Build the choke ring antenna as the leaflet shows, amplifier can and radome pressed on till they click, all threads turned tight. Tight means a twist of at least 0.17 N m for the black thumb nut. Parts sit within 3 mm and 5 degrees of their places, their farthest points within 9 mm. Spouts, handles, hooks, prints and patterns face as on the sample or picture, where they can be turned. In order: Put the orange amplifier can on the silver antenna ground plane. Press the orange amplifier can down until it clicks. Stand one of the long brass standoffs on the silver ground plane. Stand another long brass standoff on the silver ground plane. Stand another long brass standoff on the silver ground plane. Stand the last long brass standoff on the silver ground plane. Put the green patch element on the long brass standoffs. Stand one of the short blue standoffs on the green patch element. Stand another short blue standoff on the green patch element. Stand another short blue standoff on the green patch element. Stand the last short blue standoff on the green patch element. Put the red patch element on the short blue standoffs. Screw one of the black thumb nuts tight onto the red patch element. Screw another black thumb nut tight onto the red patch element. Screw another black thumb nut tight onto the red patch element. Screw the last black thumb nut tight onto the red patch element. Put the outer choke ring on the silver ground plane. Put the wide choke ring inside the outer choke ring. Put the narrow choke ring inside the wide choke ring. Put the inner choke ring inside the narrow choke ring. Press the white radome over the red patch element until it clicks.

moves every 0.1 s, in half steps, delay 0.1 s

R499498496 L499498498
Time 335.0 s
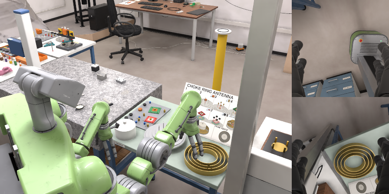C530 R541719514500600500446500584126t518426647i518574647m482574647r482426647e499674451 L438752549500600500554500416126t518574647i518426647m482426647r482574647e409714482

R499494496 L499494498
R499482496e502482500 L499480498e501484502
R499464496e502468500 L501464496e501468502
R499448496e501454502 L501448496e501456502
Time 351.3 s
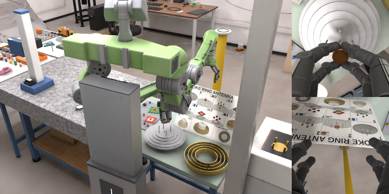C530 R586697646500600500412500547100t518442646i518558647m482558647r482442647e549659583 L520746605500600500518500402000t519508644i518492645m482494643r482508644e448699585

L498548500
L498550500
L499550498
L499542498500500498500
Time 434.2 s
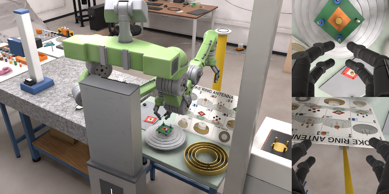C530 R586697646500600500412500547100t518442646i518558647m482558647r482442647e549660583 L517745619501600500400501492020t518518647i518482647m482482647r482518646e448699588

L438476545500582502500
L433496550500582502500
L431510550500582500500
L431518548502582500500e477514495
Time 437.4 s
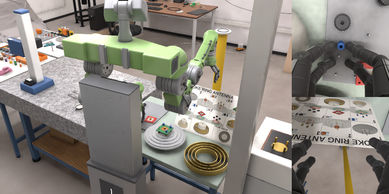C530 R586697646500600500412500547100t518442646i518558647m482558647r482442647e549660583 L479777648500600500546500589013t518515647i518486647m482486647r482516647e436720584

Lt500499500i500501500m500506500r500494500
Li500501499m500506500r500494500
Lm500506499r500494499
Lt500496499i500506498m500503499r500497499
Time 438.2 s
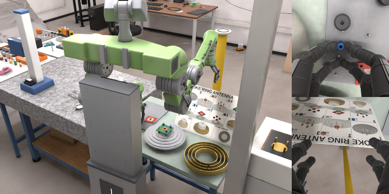C530 R586697646500600500412500547100t518442646i518558647m482558647r482442647e549660583 L479777648500600500546500589009t518513647i518488647m482494646r482507646e436720584

L501460496500484500500
L502452492500454500500
L505450489500430500500
L508452483500418500500
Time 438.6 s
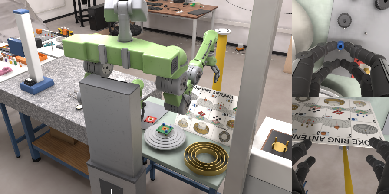C530 R586697646500600500412500547100t518442646i518558647m482558647r482442647e549660583 L479770648500600500533500594008t518512647i518488648m482495646r482507646e436718584

L511454478500416500500
L512458476500414500500
L515460473498414500500
L517462469498414500500e499474498
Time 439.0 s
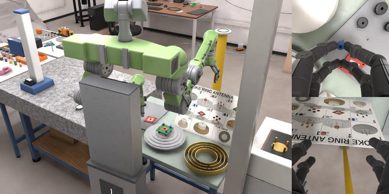C530 R586697646500600500412500547100t518442646i518558647m482558647r482442647e549660583 L481762645500600501483499599008t518512647i518488648m482495646r482507646e436712583

L520466466500414500500e497478495
L520468466500414500500
L521472464498414500500
L522474460498414500500
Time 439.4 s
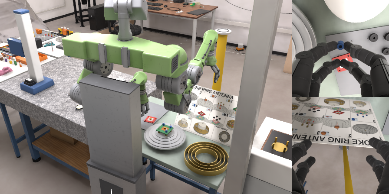C530 R586697646500600500412500547100t518442646i518558647m482558647r482442647e549660583 L485754638500600501430499571008t518512647i518488648m482495646r482507646e434707582

L522476458500414500500
L522478460500416498500e495484497
L524480458500416498500e498496500
L524482458498414500500e500500502
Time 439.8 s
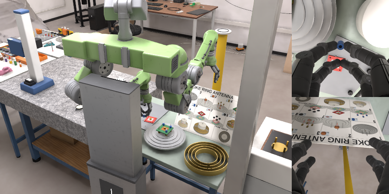C530 R586697646500600500412500547100t518442646i518558647m482558647r482442647e549660583 L490749630500600501401500512008t518512647i518488648m482495646r482507646e433701580

L525484456498414500500e501494502
L527488457500414500500e501496502
L525490456500414500500e501500502
L525492456499414498500e503502503
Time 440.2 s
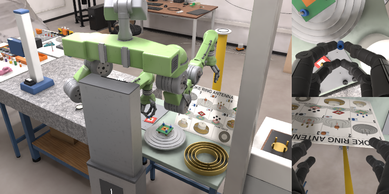C530 R586697646500600500412500547100t518442646i518558647m482558647r482442647e549660583 L495746622500600500408500460008t518512647i518488648m482495646r482507646e432700581

L525492456499414498500e503498503
L525494454500414500500e507498506
L525496454500414500500e509502506
L527498455500414500500e509502504
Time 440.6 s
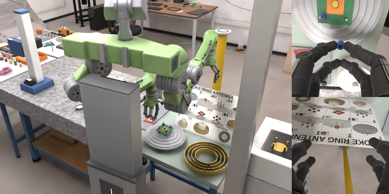C530 R586697646500600500412500547100t518442646i518558647m482558647r482442647e549660583 L500744614500600500447500415008t518512647i518488648m482495646r482507646e433700581

L524500458498420500500e509500504
L521500464498430500500
L512500474500450498500
L505498487500476498500
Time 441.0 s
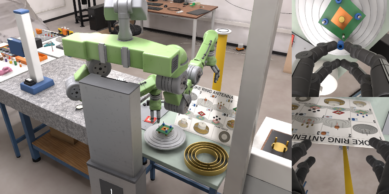C530 R586697646500600500412500547100t518442646i518558647m482558647r482442647e549660583 L506744604499600500507500400008t518512647i518488648m482495646r482507646e435700582

hold
hold
L498500500500500500500
L496508499
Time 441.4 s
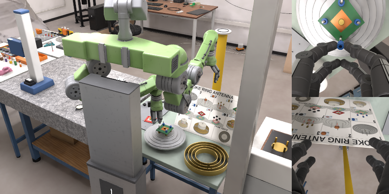C530 R586697646500600500412500547100t518442646i518558647m482558647r482442647e549660583 L507744603500600500518500402008t518512647i518488648m482495646r482507646e435699582

L497522497
L497530497
L499526498
L498524500
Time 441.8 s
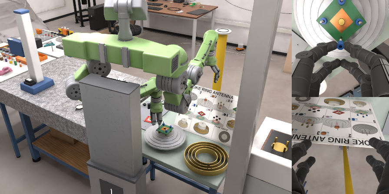C530 R586697646500600500412500547100t518442646i518558647m482558647r482442647e549660583 L507747603500600500518500402008t518512647i518488648m482495646r482507646e434701582

L498526500
L498530500
L499532498e498520500
L499526498e500518500
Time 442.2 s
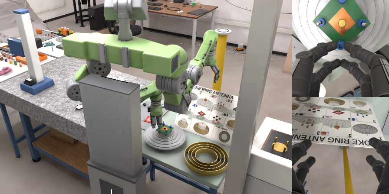C530 R586697646500600500412500547100t518442646i518558647m482558647r482442647e549660583 L507754603500600500518500402008t518512647i518488648m482495646r482507646e434703582

L499512498e500510500
L498502500e500500500
Le500500500
hold
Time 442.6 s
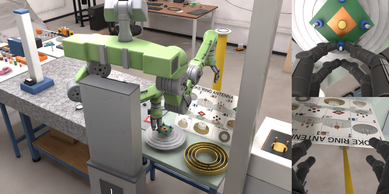C530 R586697646500600500412500547100t518442646i518558647m482558647r482442647e549660583 L507757603500600500518500402008t518512647i518488648m482495646r482507646e433705582

hold
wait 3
Lt500495498
hold
hold
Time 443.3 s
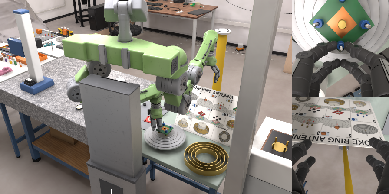C530 R586697646500600500412500547100t518442646i518558647m482558647r482442647e549660583 L507757603500600500518500402008t518512647i518488648m482495646r482507646e433705582

hold
L499500498
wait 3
Lt500496499i500507497m500504498r500496498
Lt500499499i500503499m500501499r500499499
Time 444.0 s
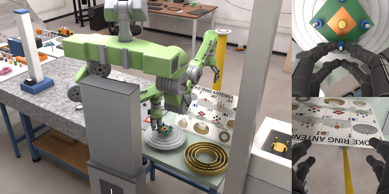C530 R586697646500600500412500547100t518442646i518558647m482558647r482442647e549660583 L507757603500600500518500402008t518513647i518488648m482495646r482507646e433705582

Lt500501500i500499500m500499500r500501500
Lt500501500i500498500m500499500r500501500
Lt500502500i500498500m500498500r500502500
Lt500502500i500497500m500497500r500503500
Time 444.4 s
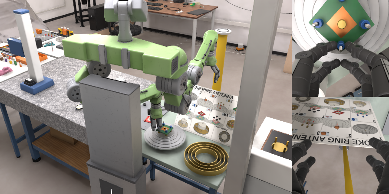C530 R586697646500600500412500547100t518442646i518558647m482558647r482442647e549660583 L507757603500600500518500402011t518514647i518487648m482493646r482508646e433705582

Lt500505500i500494500m500493500r500507500
Li500493499m500490500r500508500
Lt500502499
Li500498499
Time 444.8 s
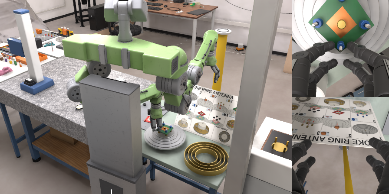C530 R586697646500600500412500547100t518442646i518558647m482558647r482442647e549660583 L507757603500600500518500402021t518519647i518481647m482486646r482515646e433705582

L499496498i500501500r500502500
L499484498t500499500
L498466500
L497440503500502500500
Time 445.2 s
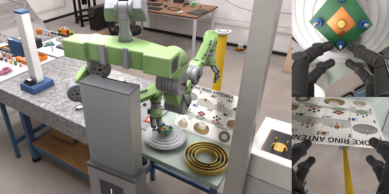C530 R586697646500600500412500547100t518442646i518558647m482558647r482442647e549660583 L507755603500600500518500402021t518518646i518481647m482482646r482518646e433705582

L495422511500506500500
L492426533500512500500e517472506
L487444556500518502500e522486509
L483470580500522502500
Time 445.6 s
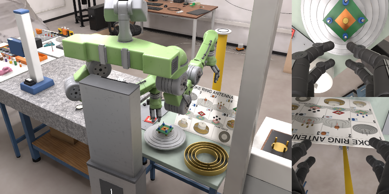C530 R586697646500600500412500547100t518442646i518558647m482558647r482442647e549660583 L506741607500600500512500401020t518518646i518482647m482482646r482518646e435699582

L480490596500522500500
L477500606502522500500
L475500605502522500500
L476504603502524500500
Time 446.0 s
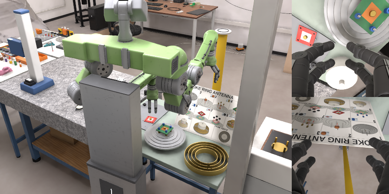C530 R586697646500600500412500547100t518442646i518558647m482558647r482442647e549660583 L502739627500600499496499400020t518518646i518482647m482482646r482518646e440699585

L476512601502524500500e528502539
Re501498502 L480530596502524500500e523508540
L482550586502522500500
L483572574502522500500
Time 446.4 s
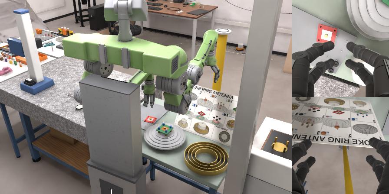C530 R586697646500600500412500547100t518442646i518558647m482558647r482442647e549660583 L498741645500600499482499402020t518518646i518482647m482482646r482518646e446700593

L486584558502524499500
L491590539502522499500
L495584523504520499500
L496564509504514499500
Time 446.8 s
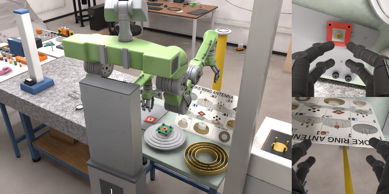C530 R586697646500600500412500547100t518442646i518558647m482558647r482442647e549660583 L495760659500600499465498406020t518518646i518482647m482482646r482518646e448708599

L498544501502510499500
L500522500
hold
hold
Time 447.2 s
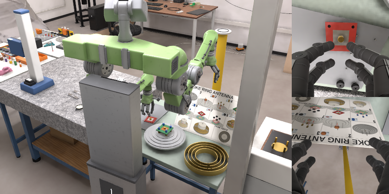C530 R586697646500600500412500547100t518442646i518558647m482558647r482442647e549660583 L495768660500600500459500409020t518518646i518482647m482482646r482518646e448712599

hold
L499518496
L497534493
L497542495
L499536498
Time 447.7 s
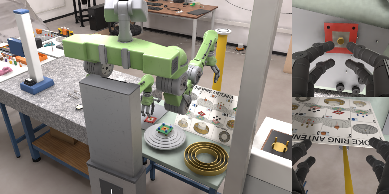C530 R586697646500600500412500547100t518442646i518558647m482558647r482442647e549660583 L495771659500600500459500409020t518518646i518482647m482482646r482518646e448714599

L500522498
hold
L499500498
hold
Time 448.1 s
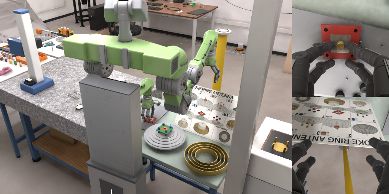C530 R586697646500600500412500547100t518442646i518558647m482558647r482442647e549660583 L495776659500600500459500409020t518518646i518482646m482482646r482518646e448715599

hold
hold
Lt500495500i500505500m500504500r500496500
L498498500
Lm500504500
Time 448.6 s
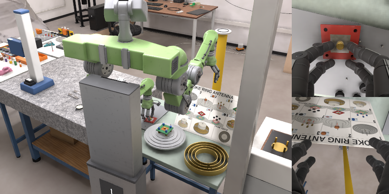C530 R586697646500600500412500547100t518442646i518558647m482558647r482442647e549660583 L495776659500600500459500409018t518517646i518482646m482483646r482517646e447715598

Lt500495500i500505500m500504500r500496500
Lt501500500i500499500m500504500r500496500
Lm500504501
Lt500501499i500500499m500504500r500496500
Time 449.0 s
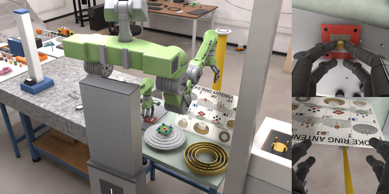C530 R586697646500600500412500547100t518442646i518558647m482558647r482442647e549660583 L495776659500600500459500409011t518513647i518486647m482487646r482513646e447715598

Lm500505500r500496501
Lm500506500r500496501
Lr500495500
Lt500498499i500503499m500503498r500497498
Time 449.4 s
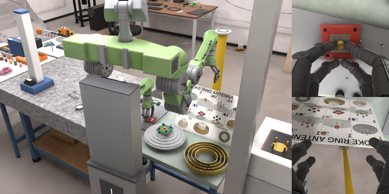C530 R586697646500600500412500547100t518442646i518558647m482558647r482442647e549660583 L495776660500600500459500409013t519514646i518485646m482493647r482508647e447715598

Lt500495499i500507498m500506497r500493497
hold
Lm500506497r500494497
L500490498i500506498
L499472498t500496498
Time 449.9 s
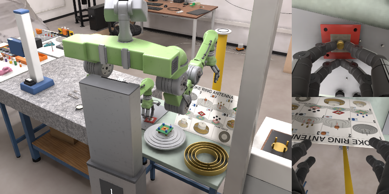C530 R586697646500600500412500547100t518442646i518558647m482558647r482442647e549660583 L495776659500600500459500409010t518513646i518486646m482494646r482506646e447715598

L502448492500502500500
L506424483500504500500r500494498
L513412464500508500500
L521412445500508500500
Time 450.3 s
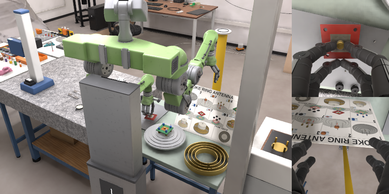C530 R586697646500600500412500547100t518442646i518558647m482558647r482442647e549660583 L496767658500600500458500409010t518513646i518486646m482494646r482507646e447712598

L527420428500508502500e501472480
L534430417500508502500e499476477
L535444410498508500500
R499500498 L539456402498508500500
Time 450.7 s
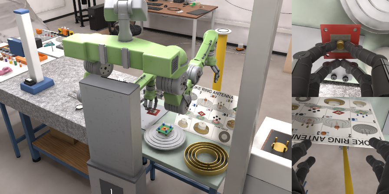C530 R586697646500600500412500547100t518442646i518558647m482558647r482442647e549660583 L500752647500600501454501411010t518513646i518486646m482494646r482507646e447707593

L540468398498510501500
L541476395498510501500
L541488397498508500500
L539496404498508500500
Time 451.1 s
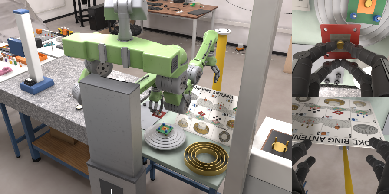C530 R586697646500600500412500547100t518442646i518558647m482558647r482442647e549660583 L508744628500600501448501415010t518513646i518486646m482494646r482507646e445702588

L531504421498506500500
L521508443498504500500
L512508468
L504504484
